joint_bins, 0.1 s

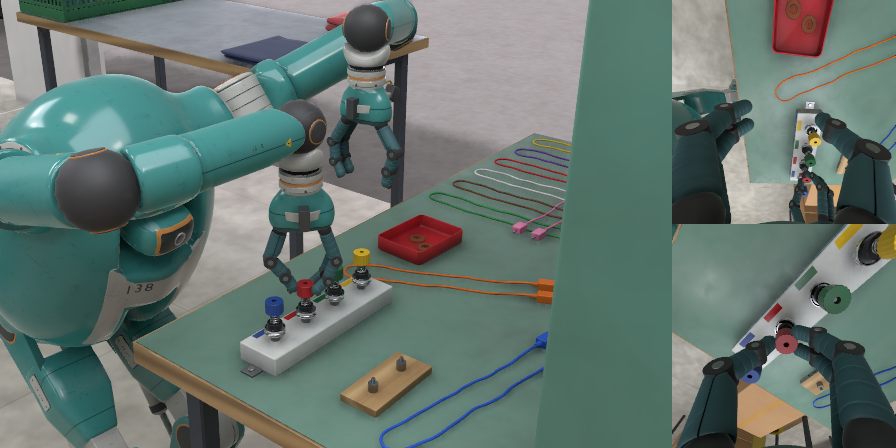R joints 134 42 -78 103 106 -89 42, 433 29 95, 1 1 -100, 66 75 1, 16, tips 0 -16 145, 12 16 146, -12 18 146. L joints 152 99 -88 131 -57 98 66, 358 258 176, 1 0 -100, 100 2 1, 69, tips 0 44 145, 12 -43 147, -12 -42 147. Torso joints 325. Base. Camera 1192 -771 704, -60 68 -42, 75 66 0

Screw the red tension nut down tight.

130 129 126 130 128 131 170 3 128 127 129 128 128 128 128 128 128 128 128 128 128 128 128 128 140 128 128 128 128 128 128 128 128 128 128 128 128 128
